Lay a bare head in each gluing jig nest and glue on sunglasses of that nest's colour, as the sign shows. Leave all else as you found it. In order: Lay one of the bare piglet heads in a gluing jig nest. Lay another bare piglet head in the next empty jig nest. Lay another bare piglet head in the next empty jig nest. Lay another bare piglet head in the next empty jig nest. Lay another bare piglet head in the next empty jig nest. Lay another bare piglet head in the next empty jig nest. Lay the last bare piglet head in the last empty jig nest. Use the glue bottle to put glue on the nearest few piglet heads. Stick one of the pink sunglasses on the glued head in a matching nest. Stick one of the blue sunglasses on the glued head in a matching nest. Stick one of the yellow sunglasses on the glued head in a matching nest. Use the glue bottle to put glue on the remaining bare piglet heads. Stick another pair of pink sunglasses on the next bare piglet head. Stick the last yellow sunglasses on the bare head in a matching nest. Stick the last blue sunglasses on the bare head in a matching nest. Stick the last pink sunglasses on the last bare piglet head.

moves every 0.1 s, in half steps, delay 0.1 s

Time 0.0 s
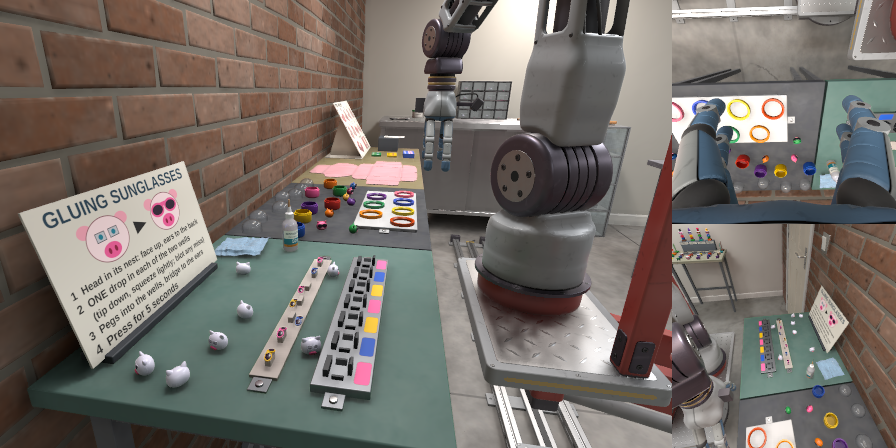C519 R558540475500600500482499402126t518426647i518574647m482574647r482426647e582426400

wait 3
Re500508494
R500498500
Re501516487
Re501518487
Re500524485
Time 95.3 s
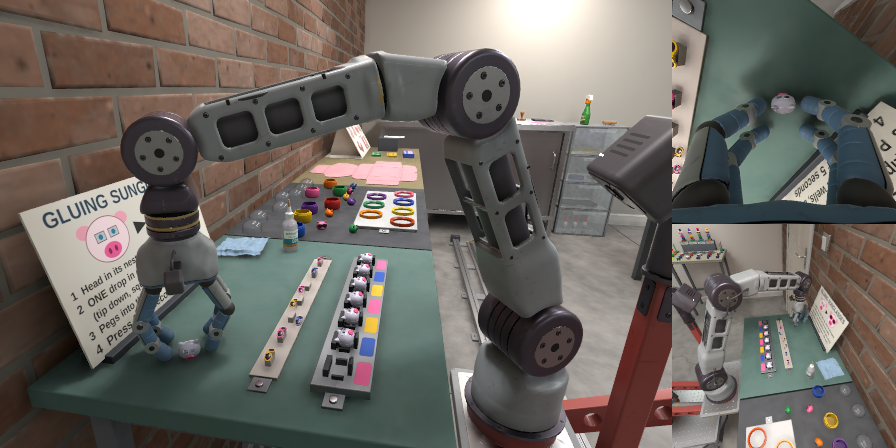C519 R453581360500600502406501467038t518473647i518527647m482526647r482474646e543503386

R500476500493504506500
R502462501485512511500
R501462503470526522500
R502472501457540532500
R502480501449548536500
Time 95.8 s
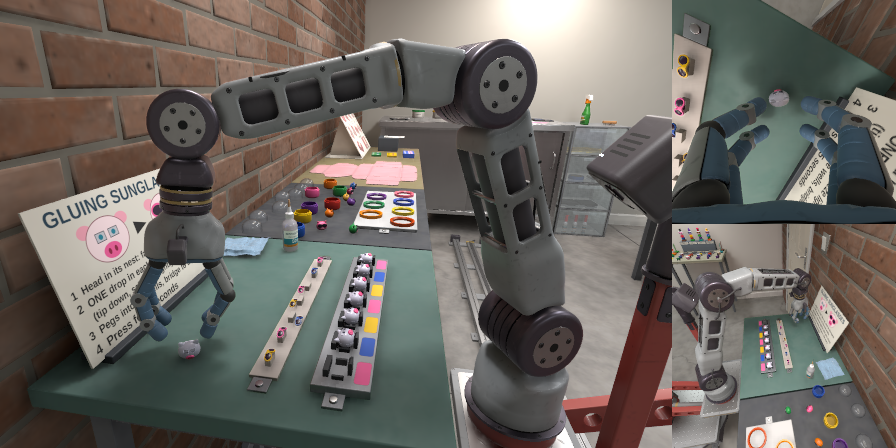C519 R453575360492599492404490476038t518473647i518527647m482527647r482474646e549500389

R502484501448554533500
R502486501449558531500
R504488500449560531500
R505490498451564532500
R503490497453564531500
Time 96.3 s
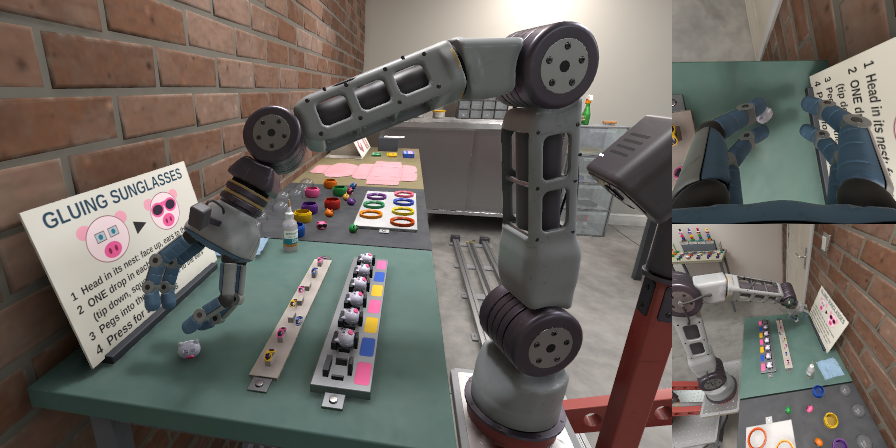C519 R452570359449578463415464539038t518473647i518527647m482527647r482473646e572494396

R504494495463560533500
R505496493475554537500
R509498488486548540500
R509498488493546538500
R504498489487554533500
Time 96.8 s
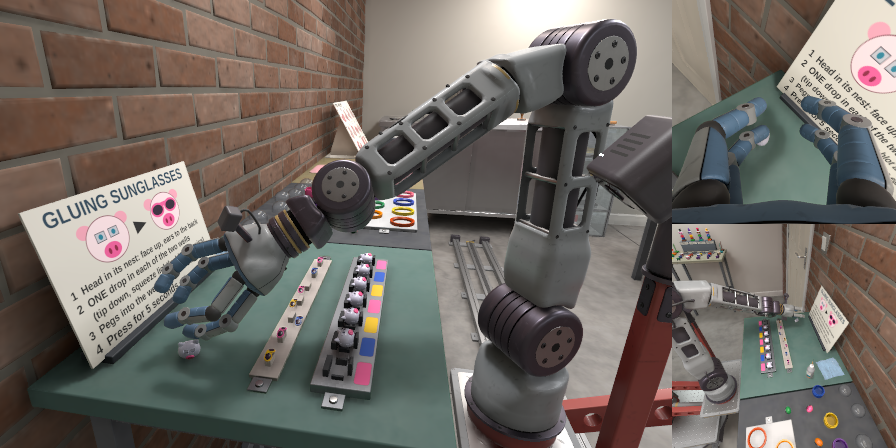C519 R453568358415549480457459581038t518473647i518527647m482527647r482473646e585493398

R502498490474564528500
R501500492468570526500
R501500492473574526500
R499502491480574522500
R500504489483574521500
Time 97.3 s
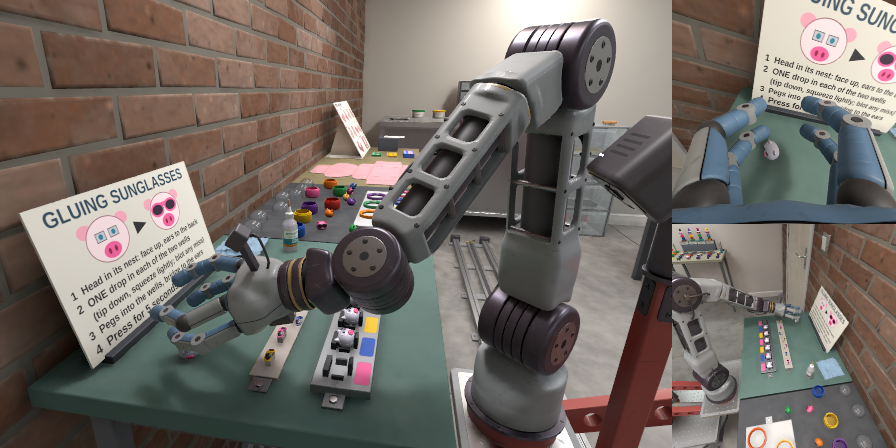C519 R454568357408528525518475595038t518473647i518527647m482527647r482473646e575494391

R499504491486572520500
R497506490488572519500
R497506492489572517500
R497508492492572516500
R496510494492568514500
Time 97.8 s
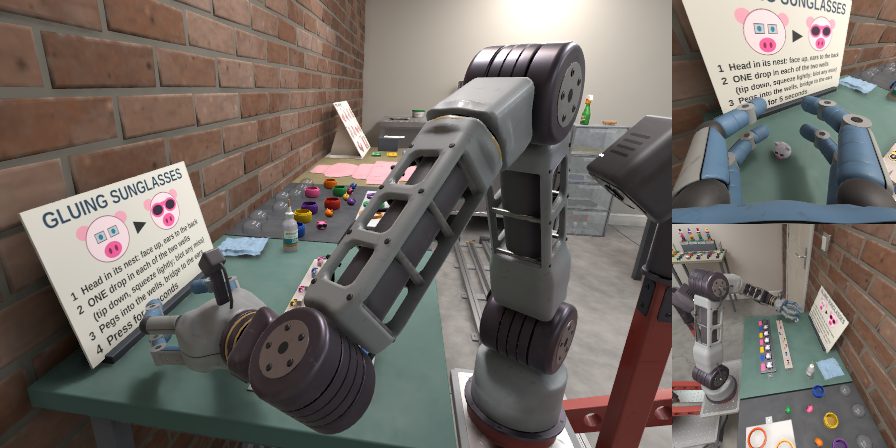C519 R455569356431522569569490572038t518473647i518527647m482527647r482473646e554503368

R496514494493560512500
R497514497494542509500
R498512499499524504500
R499506502500510500500
hold
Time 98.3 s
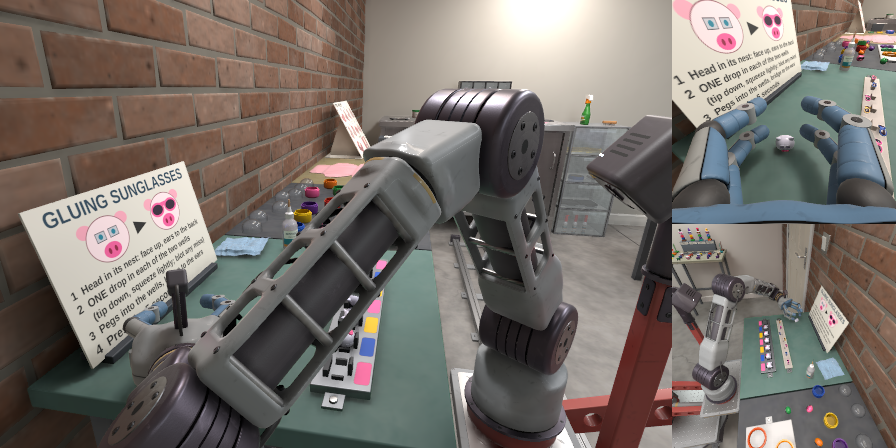C519 R455572356466522592594500534038t518473647i518527647m482527647r482473646e539515356

hold
hold
R500510500
R500520500
R498528499
R500526500t500502500i500498500m500498500r500501500
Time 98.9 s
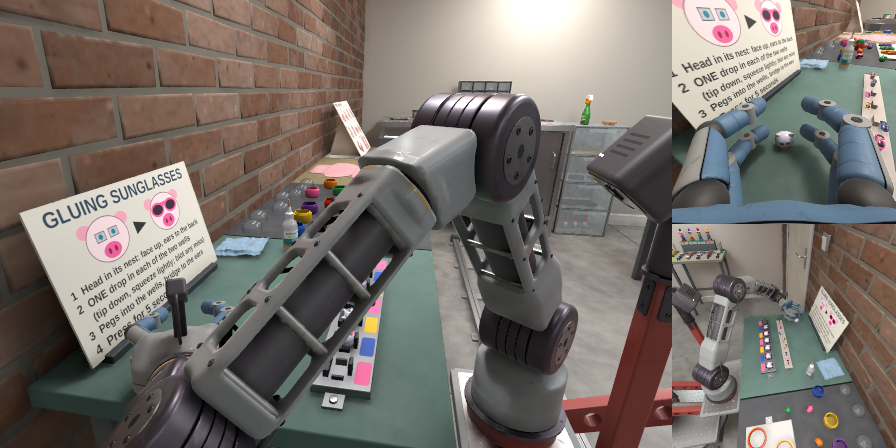C519 R455574356467522592594500534038t518473647i518527647m482527647r482473646e537516355

R500522500t500506500i500494500m500495500r500504500
R500512500t500509500i500491500m500492500r500508500
Rt500505500m500490500r500510500
Rt500505500i500494500m500495500r500504500
Rt500501500i500498500m500499500r500501500
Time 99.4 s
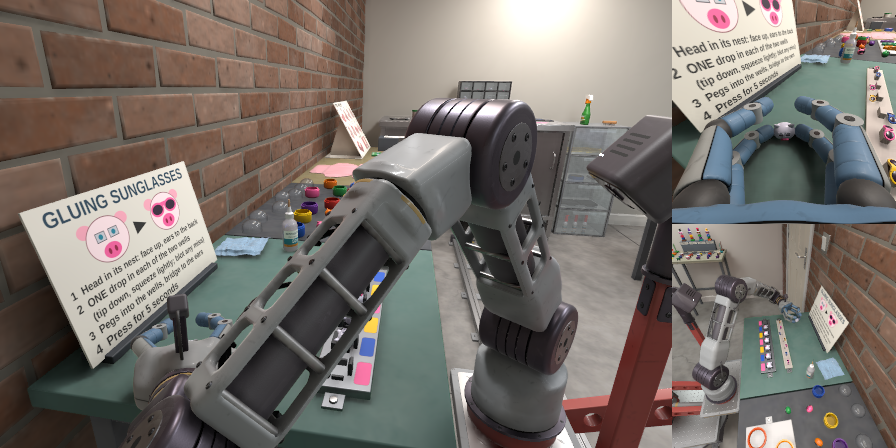C519 R455578356467522592594500534022t518481647i518519647m482520647r482480647e536517354

Rt500504499i500495498m500494498r500505498
Rt500505498i500492497m500491497r500509497
Ri500494497r500508497
R500494500i500496499m500491497r500508498
R502482501499496502500i500498499r500508497
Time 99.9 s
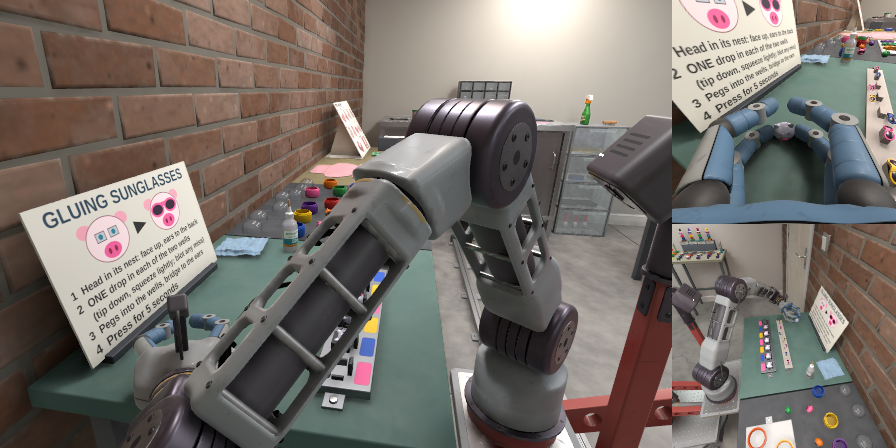C519 R455578356467522592594500534008t518487645i518511644m482519647r482480646e536517354

R506466500498490506500
R513462499496478509500
R522470500493462512500
R530480501490450513500
R532486500486444514500
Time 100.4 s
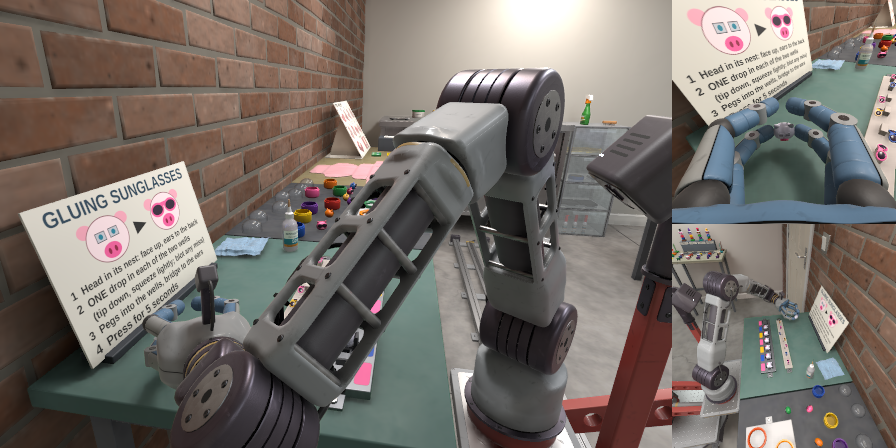C519 R458571356448522583585507552007t518487645i518510644m482519647r482480646e545510359

R533488502480440513500
R535490503471438512500
R536490506466440510500
R536492506461440506500
R538492507457440500500
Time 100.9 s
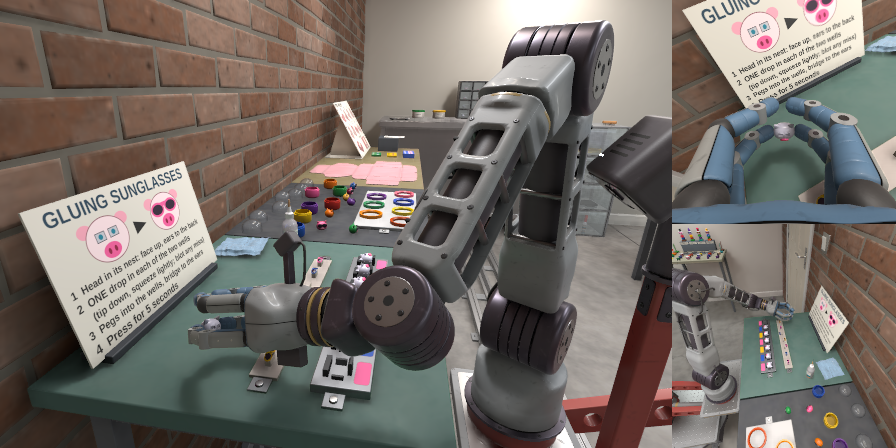C519 R465568355413528540548531582007t518487645i518510644m482519647r482480646e570496382

R541492505455442495500
R542494504455446489500
R541496499458450481500
R541498499462454470500
R542500497470460462500
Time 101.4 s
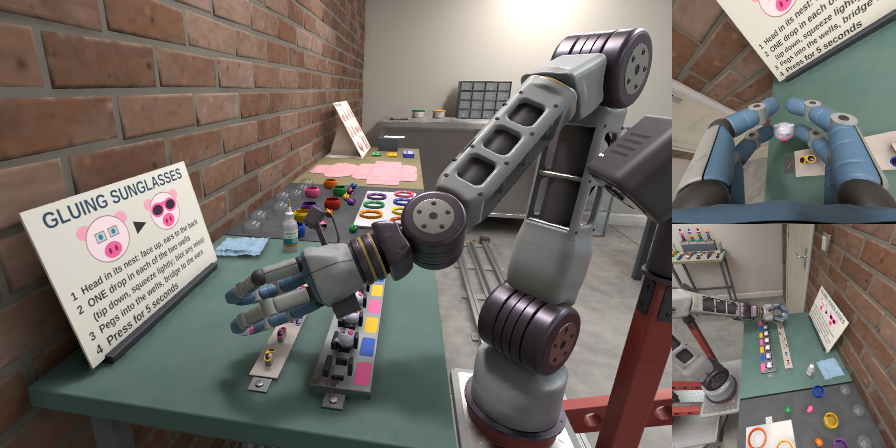C519 R475567354410540484513561578007t518487645i518510644m482519647r482480646e599495407

R539500494478464457500
R534500490486468454500
R532502491493470452500
R532504489504470446500
R531504487513468441500
